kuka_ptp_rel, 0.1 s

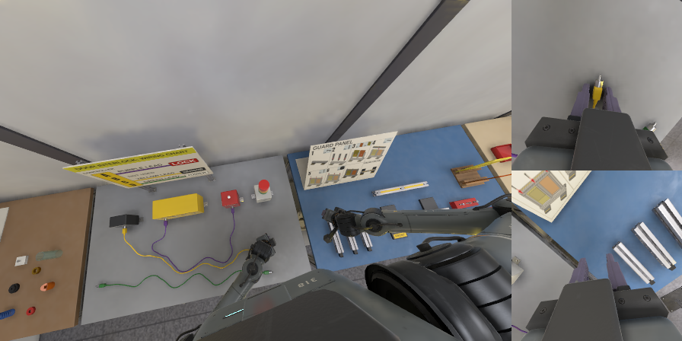R joints -16 76 -59 126 -6 -57 130, 145 -358 935, 16 -16 -97, -69 -72 0, 36. L joints -19 9 -56 87 9 -57 -37, 120 -56 815, 3 -23 -97, -99 -11 0, 28. Torso joints 656. Base. Camera 209 -17 1761, 30 -10 -95, -33 -94 0

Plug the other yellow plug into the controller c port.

R: PTP_REL {A1 0.04, A2 -0.01, A3 0.05, A4 -0.01, A5 -0.12, A6 0.00, A7 0.07}
L: GRIP(1.6)
